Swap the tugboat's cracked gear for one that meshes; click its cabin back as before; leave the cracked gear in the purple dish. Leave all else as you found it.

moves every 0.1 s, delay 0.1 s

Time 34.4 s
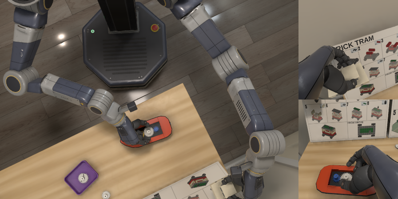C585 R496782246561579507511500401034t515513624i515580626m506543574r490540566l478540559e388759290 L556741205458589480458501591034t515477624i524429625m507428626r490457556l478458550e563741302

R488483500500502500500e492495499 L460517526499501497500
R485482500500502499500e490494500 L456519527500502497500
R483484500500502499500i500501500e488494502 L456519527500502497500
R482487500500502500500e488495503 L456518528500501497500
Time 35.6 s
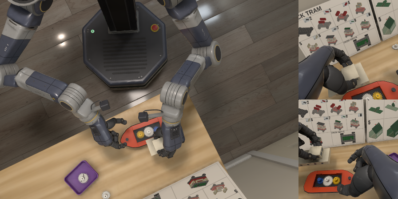C585 R475765244562578500501499400040t515509624i515584626m506543574r490540566l478540559e372753295 L503767238469593479463508593034t515477624i524429625m507428626r490457556l478458550e549774318

R482489500500502501500 L466530522499502497500e484519516
R486490500500502501500 L475527516e487515516
R491493500500502500500 L486522510500501499500
R496497501 L495513505
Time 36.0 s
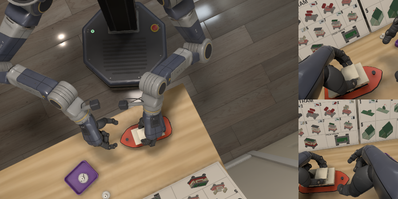C585 R468761244562578498498499400040t515509624i515584626m506543574r490540566l478540559e368751297 L492780245471594479466510593034t515477624i524429625m507429626r490457556l478458550e543781325

R499499501
hold
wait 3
R501499502 L501500500
hold
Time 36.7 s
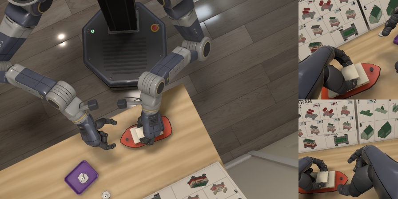C585 R468761244562578498498500400040t515509624i515584626m506543574r490540566l478540559e368751297 L492780245471593479466510593034t515477624i524429625m507429626r490457556l478458550e543782326

R501499501 L501500501
hold
hold
L500501502499500497500
L499502502499500496500
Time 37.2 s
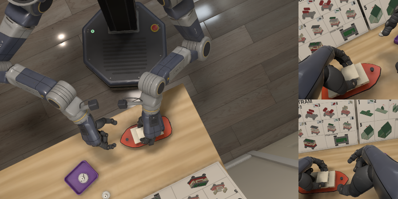C585 R468761244562578498498500400040t515509624i515584626m506543574r490540566l478540559e368751297 L492780245472594479466511593034t515477624i524429625m507429626r490457556l478458550e543782326

L499503502499500497500
L500503501
L501502501
L503500502
